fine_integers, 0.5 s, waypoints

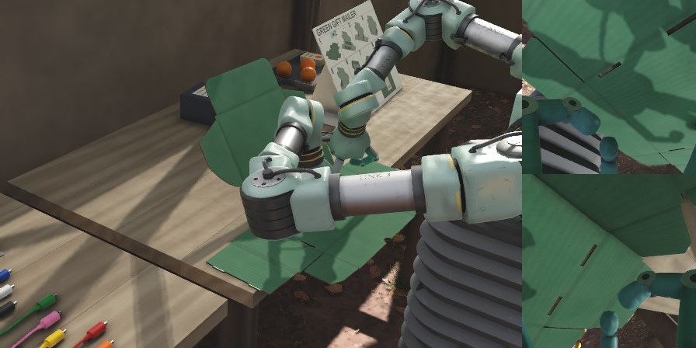R 491 -159 821, 21 -37 -90, 5 -92 39, 82, tips 0 -109 127, 17 9 108, -17 10 108. L 413 85 819, -25 -11 -96, 96 -20 -22, 83, tips 0 111 127, 16 -9 108, -16 -10 108. Base. Camera -67 1107 1539, 46 -75 -48, -84 -55 5
49112,-15946,82084,27314,1244,2697,8230,0,-10891,12689,1682,950,10788,-1655,977,10819,41292,8463,81900,-23395,-19438,3995,8285,0,11050,12659,1632,-949,10812,-1622,-969,10829,0,0,0

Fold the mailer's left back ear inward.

49053,-16476,81255,26635,1230,2583,8524,0,-11422,12449,1674,949,10797,-1608,996,10812,40429,10906,81879,-24278,-17962,3375,8407,0,11287,12607,1644,-971,10831,-1656,-941,10821,2,-29,-11
